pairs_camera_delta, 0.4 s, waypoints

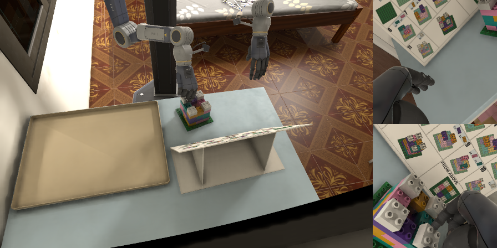R -2 -111 937, -22 60 77, 41 77 -49, 15, tips 14 25 124, 15 65 125, 7 45 63, -10 43 56, -22 42 51. L 285 -253 1018, -3 54 84, -3 -84 54, 96, tips 15 12 123, 21 -106 124, 4 -106 125, -12 -107 122, -28 -104 102. Base. Camera 836, 4 -55 -84

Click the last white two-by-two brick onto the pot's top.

R: position x=+0 y=+3 z=+3 rotation rx=-0.3 ry=+1.0 rz=+1.0 grip=-14 thumb thumb_x=+4 thumb_y=+33 thumb_z=-12 index index_x=+6 index_y=-31 index_z=-14 middle middle_x=+0 middle_y=+0 middle_z=+1 ring ring_x=+0 ring_y=-1 ring_z=+0 little little_x=+1 little_y=-1 little_z=+1 | L: position x=+0 y=+0 z=+0 rotation rx=+0.0 ry=+0.1 rz=+0.0 thumb thumb_x=+0 thumb_y=+0 thumb_z=+0 index index_x=+0 index_y=+0 index_z=+0 middle middle_x=+0 middle_y=+0 middle_z=+0 ring ring_x=+0 ring_y=+0 ring_z=+0 | base forward=+0 left=+0 turn_left=+0.0
